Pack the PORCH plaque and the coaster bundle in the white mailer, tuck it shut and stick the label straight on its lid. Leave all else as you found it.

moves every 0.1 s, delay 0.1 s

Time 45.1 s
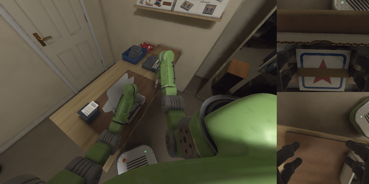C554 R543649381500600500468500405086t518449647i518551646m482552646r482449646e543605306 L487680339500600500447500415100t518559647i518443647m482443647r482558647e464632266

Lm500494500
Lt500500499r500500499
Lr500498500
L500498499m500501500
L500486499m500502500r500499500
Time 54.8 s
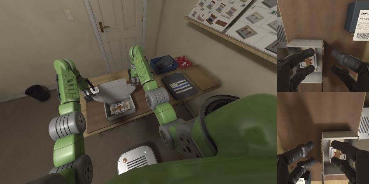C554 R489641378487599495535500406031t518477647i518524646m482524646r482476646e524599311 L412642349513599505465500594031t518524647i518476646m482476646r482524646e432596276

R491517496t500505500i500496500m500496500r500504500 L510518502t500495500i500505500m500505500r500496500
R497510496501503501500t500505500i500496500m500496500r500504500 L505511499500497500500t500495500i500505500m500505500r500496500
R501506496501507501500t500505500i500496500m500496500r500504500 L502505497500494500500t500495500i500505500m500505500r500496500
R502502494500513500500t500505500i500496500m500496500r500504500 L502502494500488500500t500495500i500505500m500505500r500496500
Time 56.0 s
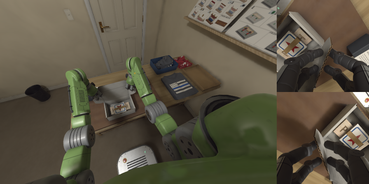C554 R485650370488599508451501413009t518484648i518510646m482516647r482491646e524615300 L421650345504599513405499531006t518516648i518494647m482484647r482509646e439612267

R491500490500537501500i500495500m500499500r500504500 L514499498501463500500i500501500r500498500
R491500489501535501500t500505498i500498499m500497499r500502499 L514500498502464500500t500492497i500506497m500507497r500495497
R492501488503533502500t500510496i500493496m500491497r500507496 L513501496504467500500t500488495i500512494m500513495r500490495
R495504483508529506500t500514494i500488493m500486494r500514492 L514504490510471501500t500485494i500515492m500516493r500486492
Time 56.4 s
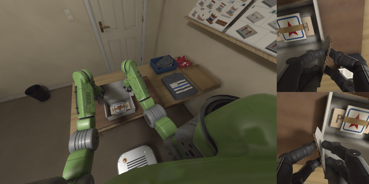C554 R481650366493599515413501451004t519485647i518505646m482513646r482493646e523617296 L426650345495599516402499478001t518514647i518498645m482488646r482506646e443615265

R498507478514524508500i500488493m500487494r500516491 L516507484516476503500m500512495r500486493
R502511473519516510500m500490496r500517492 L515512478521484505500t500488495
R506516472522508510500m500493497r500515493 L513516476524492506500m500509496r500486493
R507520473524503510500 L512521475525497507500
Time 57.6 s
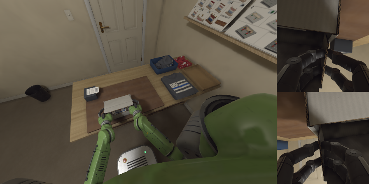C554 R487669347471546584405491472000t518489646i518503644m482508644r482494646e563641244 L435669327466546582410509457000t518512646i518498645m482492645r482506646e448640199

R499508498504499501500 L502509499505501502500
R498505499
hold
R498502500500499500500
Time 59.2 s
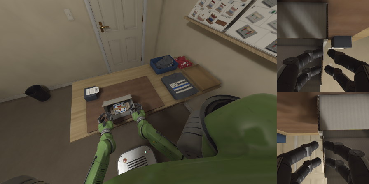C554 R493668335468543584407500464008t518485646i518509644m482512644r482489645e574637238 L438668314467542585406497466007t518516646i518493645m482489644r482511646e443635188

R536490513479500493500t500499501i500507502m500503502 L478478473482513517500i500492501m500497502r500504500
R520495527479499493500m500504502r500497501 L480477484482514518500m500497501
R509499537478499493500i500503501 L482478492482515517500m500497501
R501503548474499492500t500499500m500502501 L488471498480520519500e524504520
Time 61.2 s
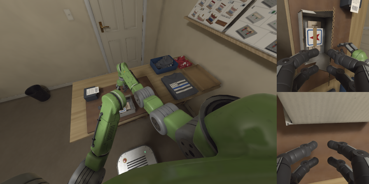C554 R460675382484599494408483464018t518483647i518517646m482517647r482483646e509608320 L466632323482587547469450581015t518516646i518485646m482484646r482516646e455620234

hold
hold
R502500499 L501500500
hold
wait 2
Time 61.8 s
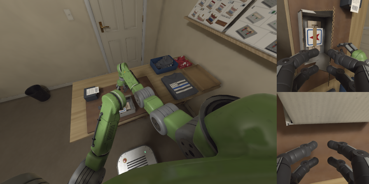C554 R461675382484598494408483464018t518483647i518517646m482517647r482483646e509608319 L466632324482587547469450581015t518516646i518485646m482484646r482516646e455620234

R503508491 L497498507491500497500t500498500i500502500m500502500r500498500
R506516484500501500500 L494496514483500494500t500496500i500504500m500504500r500496500e507477539
R507517485 L494494516481500493500t500496500
R504511490 L495496514484501494500t500496500i500504500m500504500r500496500
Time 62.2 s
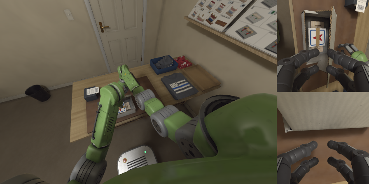C554 R462680379484599494408483465018t518483647i518517646m482517647r482483646e511612317 L465632327486593535467462586012t518514646i518486646m482486646r482514646e456616242

R503507492 L497505507t500496500i500504500m500504500r500496500e500492519
R502501494e501505498 L499513500500500499500t500496500i500504500m500504500r500496500e500513504
Re500499500 L502517492507500502500t500496500i500504500m500504500r500496500e500528488
L504518486513500505500t500496500i500504500m500504500r500496500
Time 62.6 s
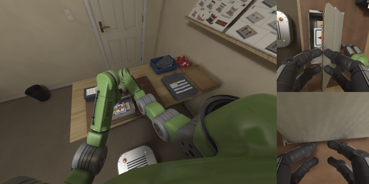C554 R463683376484598494408483465018t518483647i518517646m482517647r482483646e512616312 L464634330492597522466476591002t518509646i518491646m482490646r482510646e456611249

L506523481520500508500t500501500i500499500m500499500r500496500
L507528479525500509500t500489495i500519491m500518491r500483492
L506531482518500506500t500477486i500536476m500536476r500468478e485529449
Re499497501 L504532486t500468477i500546461m500546462r500458464e487513468
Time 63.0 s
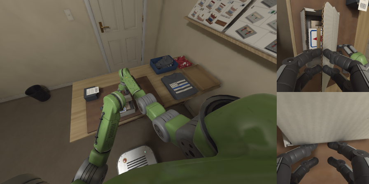C554 R463682376484598494408483465018t518483647i518517646m482517647r482483646e512615314 L466642324482586547470449581000t518506646i518491647m482491646r482506646e454628233

L503534491t500470478r500459466
L502534495r500460467
Rt501501500 L500532500i500545464m500545464r500460467
Ri500501501 L499530505
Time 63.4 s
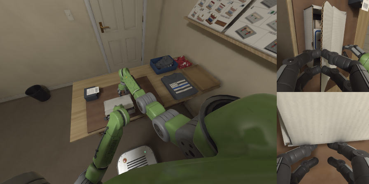C554 R463682378484599495408483465018t518483647i518516646m482517647r482483646e512614315 L468654319480583553471444577000t518503644i518491646m482491646r482504644e450633223

L498525509
L498520510
L498512508
L499505506i500543465m500543466r500460466
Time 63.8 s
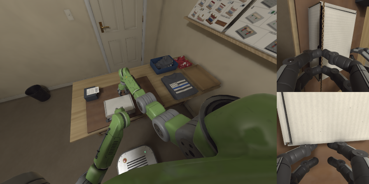C554 R463682377484599494408483465018t518483647i518516647m482517647r482483646e512614315 L467664320480583552471445578000t518504644i518492645m482492645r482504644e449636221

Ri500502500 L500503504
Lt500470478i500542467m500542467r500459465
L500503503
hold
L500500503500500500500t500476485i500534478m500534478r500466476
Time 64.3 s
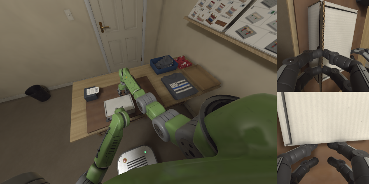C554 R463682377484599494408483465017t519483647i518516647m482517647r482483646e512614315 L467665321480583552471445578000t518505645i518493645m482493644r482504645e449636222

Re500505499 L499486501494501498500t500491496i500513495m500513495r500487494
Ri500502500 L499469500488501496500t500501500i500500501m500500501r500499500
L499461501484501495500i500499500m500499500r500500499
L499460503482500494500t500501499i500499499m500499499r500501499
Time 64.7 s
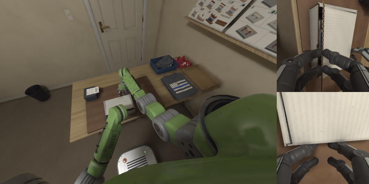C554 R463682376484598494408483465017t519484646i518517646m482517647r482483646e512615314 L467657320485590541470456584000t518507646i518491646m482491646r482506646e451633226

L498459507481500494500t500502499i500499499m500499499r500501499
L496459513482500494500t500506500i500496499m500495499r500507500
L491463527484500494500t500513501i500488501m500488501r500514501
Ri500501501 L486469540486500495500t500518501i500483501m500483501r500519501
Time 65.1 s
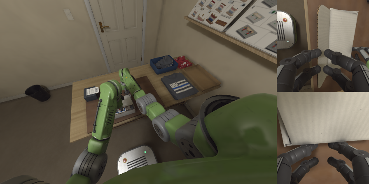C554 R463682376484599494408483465018t519484646i518518646m482517647r482483646e512615313 L465641325494598516467483593007t518511645i518488645m482488645r482510645e456617244

Rt500499500 L485482540488500496500t500519501i500480501m500480501r500520501
L488496533490500496500t500517501i500483501m500483501r500518501
Ri500499500 L493504520494500498500i500489500
Li500494500
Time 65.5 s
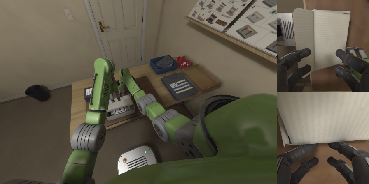C554 R463682376484598494408483465020t519483647i518519647m482517647r482483646e512616312 L460635339501600498466502594051t518534647i518467647m482467647r482533647e455599266

hold
hold
hold
hold
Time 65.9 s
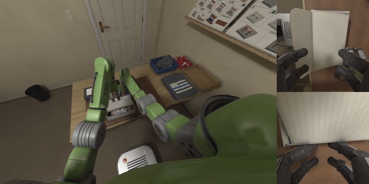C554 R463682376484598494408483465019t519483647i518518647m482517647r482483646e513616313 L460635340500600498466502594057t518537647i518463647m482464647r482537647e454598269

Rt500501500i500499499
L500500500
hold
hold
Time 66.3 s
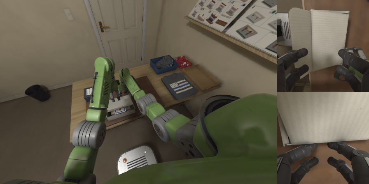C554 R463682376484598494408483465017t519483647i518517646m482517647r482483646e513616313 L460636341500600498466502594057t518537647i518463647m482464647r482537647e454599269

L501522495501500500500
L503542492502500500500e500527486
L505538486e500520480
Re499497502 L507522481502500500500e501516479
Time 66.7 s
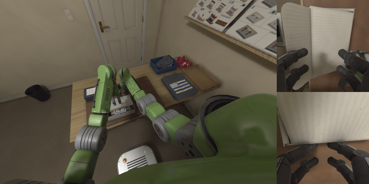C554 R463683376484598494408483465017t519483647i518516646m482517647r482483646e512616313 L460647339500600500466500594058t518537647i518463647m482463647r482537647e454605266

L507519477504500501500
L507523477507500503500
L507527478511500504500
R500499499 L507528480514500505500
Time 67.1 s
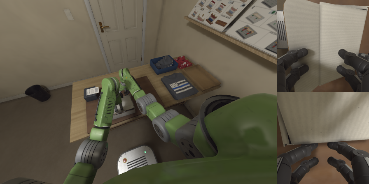C554 R463683376484598494408483465017t519483647i518516646m482517647r482483646e512615313 L463657330497600508466492594057t518537647i518464647m482464647r482537647e455615254

L506529482516500506500m500499500
L505529484517500506500i500499500
L504528486518500506500m500498500
L504526488518500506500
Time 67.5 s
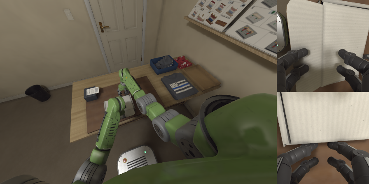C554 R463683376484598494408483465017t519483647i518516646m482517647r482483646e512615313 L465669324488594531468467589057t518537647i518464646m482464647r482537647e454628235

L503521492518500506500i500498500m500497500
L502516495517500505500
L501513498516500505500m500496500
L500512501514500505500i500497501
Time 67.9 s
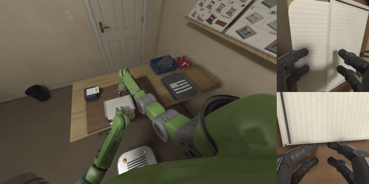C554 R463683376484598494408483465017t519483647i518516646m482517647r482483646e512615314 L466677322481582554472443577056t518537647i518464646m482465646r482537647e449635219

L499510504511500504500
L498508505508500503500i500497501m500496501
Li500496501
hold
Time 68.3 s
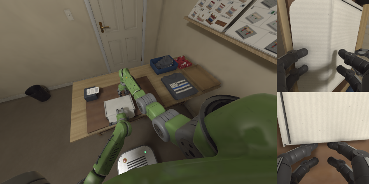C554 R463683376484598494408483465017t519483647i518516646m482517647r482483646e512615314 L466679323477573564475432568057t518537647i518464646m482463646r482537647e445637214

hold
L499495505
L498489508498500500500
L496485510495500499500
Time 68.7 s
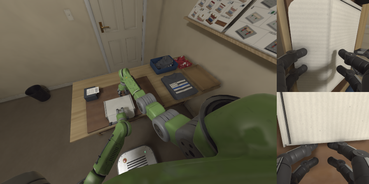C554 R463683376484598494408483465017t519483647i518516646m482517647r482483646e512615314 L466678324477573565475431568060t518537647i518460647m482460647r482537647e446637214

Ri500501501 L496484511491500497500m500501500
Rt500499500 L495482513488500496500i500503500m500502500
L495481515486500496500i500504500m500503500
L495481516485500495500
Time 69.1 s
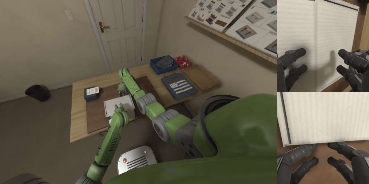C554 R463683376484598494408483465018t519483647i518517647m482517647r482483646e512615314 L464672328481582553472443578061t518537647i518460647m482461647r482537647e450635222

L495482515484500495500
L495485514483500495500
L496488514483500494500
L496491512482500494500
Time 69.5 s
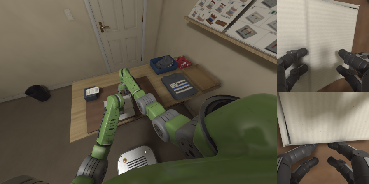C554 R463683376484598494408483465019t519483647i518517647m482517647r482483646e512615313 L462666334488594532469466589059t518537647i518462647m482463647r482537647e454629239

L496494510483500494500
L498497505490499496500
hold
L500499498500500500500
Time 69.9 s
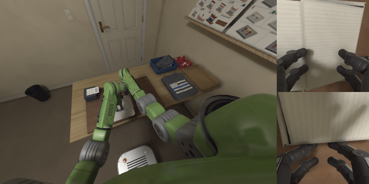C554 R463683376484598494408483465019t519483647i518517647m482517647r482483646e512615313 L461664337496599513466487593059t518537647i518462647m482463647r482537647e455622254

hold
hold
Rt500501500
Ri500500499
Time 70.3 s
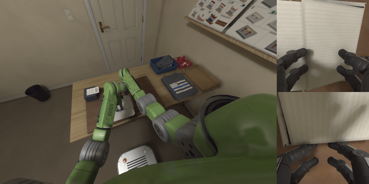C554 R463683376484598494408483465019t519482647i518517647m482517647r482483646e512615313 L461664337496599513466486593059t518537647i518462647m482463647r482537647e455622255

hold
L501499498
hold
hold
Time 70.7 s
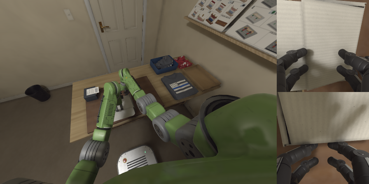C554 R463683376484598494408483465018t519483647i518517646m482517647r482483646e512615313 L461664337496599513466486593059t518537647i518462647m482463647r482537647e455622254

Ri500500501 L500499499
hold
L502497494503500501500t500495500i500505500m500505500r500495500
L506493485508500503500
L509491474513499505500t500495500i500505500m500505500r500495500
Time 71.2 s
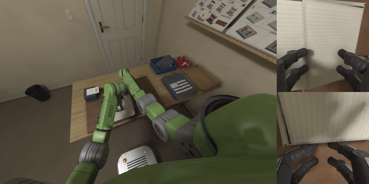C554 R463683376484598494408483465018t519483647i518517647m482517647r482483646e512615313 L461664336495599515467485593057t518536647i518463647m482464647r482536647e455622253

L511491467516499506500t500495500i500506500m500506500r500494500
L512494464517500506500t500495500i500506500m500506500r500494500
L513499464518500506500t500494500i500506500m500506500r500494500
Ri500500499 L512505465517500506500t500494500i500506500m500506500r500494500e479507448
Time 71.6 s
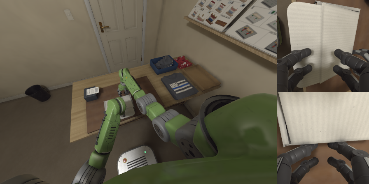C554 R463683376484598494408483465018t519483647i518517647m482517647r482483646e512615313 L466660323486591539469458585041t518528647i518471647m482472647r482528647e453628232

Re499497501 L511511468517500506500t500494500i500506500m500506500r500494500e473505454
L509515473517500506500t500494500i500506500m500506500r500494500
L507517479516500506500t500494500i500506500m500506500r500494500
L506516484515500505500t500494500i500506500m500506500r500494500
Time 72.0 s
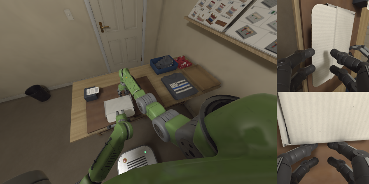C554 R463683376484598494408483465017t519483647i518517646m482517647r482483646e512615314 L470663312478578558473438574029t518521647i518477647m482478647r482522647e443631213

Ri500500501 L505515489513500504500t500494500i500506500m500506500r500494500
L503511493509500503500t500494500i500506500m500506500r500494500
L501505496t500494500i500506500m500506500r500494500
L501501498t500495500i500507500m500506500r500494500
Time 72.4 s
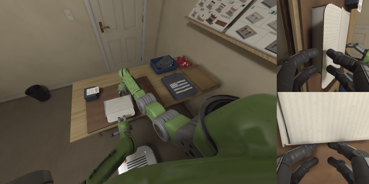C554 R463683376484598494408483465017t519483647i518517647m482517647r482483646e512615314 L472669308473564572478423560012t518513647i518485647m482485647r482514647e434633208

Lt500495500i500507500m500506500r500494500
Lt500495499i500507499m500506499r500494499
Lt500495499i500507499m500506499r500494499
Lt500492496i500513494m500513494r500487494
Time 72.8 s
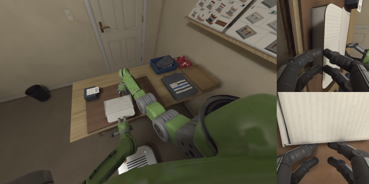C554 R463683376484598494408483465017t519483647i518517647m482517647r482483646e512615314 L472670307473564572478423560000t518507646i518492647m482492647r482508647e434633208

Lt500480489i500529482m500528483r500472483
Lt500485492i500522487m500521488r500479488
Lt500493497i500511495m500510495r500490495
Lt500499500i500503499m500503499r500498499
L500500501t500499499m500502499
L498502504t500499499i500503498
Re500505500 L498504506e503500499
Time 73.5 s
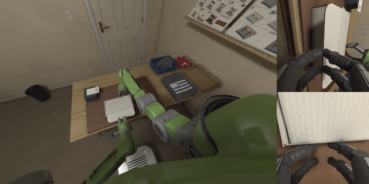C554 R463683376484598494408483465017t519483647i518517647m482517647r482483646e512615314 L472670308473564572478423560000t518506646i518493647m482494646r482506646e434633208

L499504506
L499506504501501501500
L500509501503501501500
L500511500505500501500r500498499
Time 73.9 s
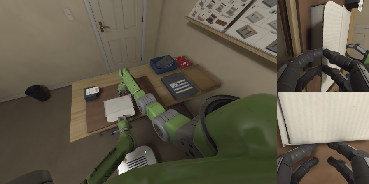C554 R463682376484598494408483465017t519483647i518517647m482517647r482483646e512615313 L471671310473564572478423560000t518506646i518493646m482494646r482506646e435633208

Ri500500499 L499510501506500502500t500497498i500506497m500506497r500494497
L499506503505500502500t500496498
L499500503504500502500t500497499i500506498
L499490504501500501500m500506498r500494498
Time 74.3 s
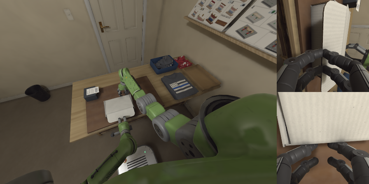C554 R463682376484599494408483465017t519483647i518517646m482517647r482483646e512615314 L470675311472558577480418554000t518504644i518495645m482495645r482505645e434634208

L499479506497500499500i500506498
L498471508493500497500t500497499r500494498
L498467510490500496500i500507498m500507498
Rt500499500 L497465512488500496500r500494498
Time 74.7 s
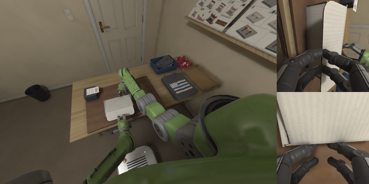C554 R463682377484599494408483465017t519483647i518516646m482517647r482483646e512615314 L470668313473561574479421557000t518504645i518495645m482495645r482504645e436633208

L496465514487500496500
Ri500501501 L495468515487500496500i500507497m500507497
L495473516486500496500
L496482514489500496500
